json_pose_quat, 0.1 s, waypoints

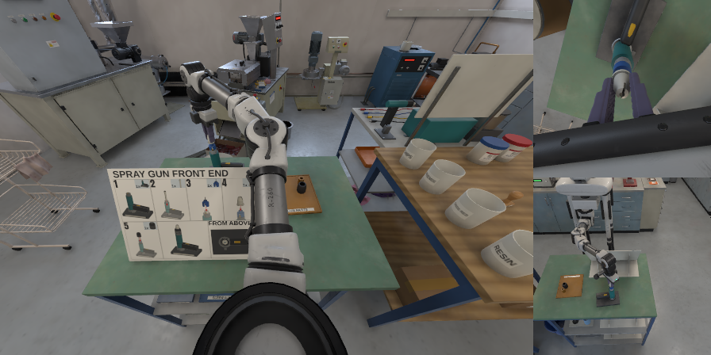R 854 253 207, -1 0 -100, -72 -70 1, 20. Base. Camera 251 3 593, 71 3 -71, 4 -100 0
{"arm": {"position": [0.854, 0.253, 0.207], "rotation": [0.002, 0.921, -0.388, -0.006], "gripper": 0.020}, "base": [0.000, 0.000, 0.000]}

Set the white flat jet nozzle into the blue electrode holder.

{"arm": {"position": [0.854, 0.254, 0.196], "rotation": [0.001, 0.922, -0.386, -0.005], "gripper": 0.000}}
